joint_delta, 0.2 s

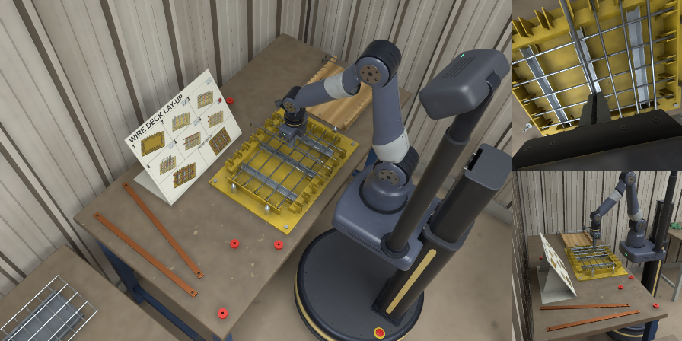R joints -5 27 106 0 46 5, 423 29 965, 0 -1 -100, 0 -100 1, 5. Torso joints 551. Base. Camera -86 917 2220, 35 -46 -81, -80 -60 0

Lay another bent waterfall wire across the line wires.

R428505513506482567495 B500500500
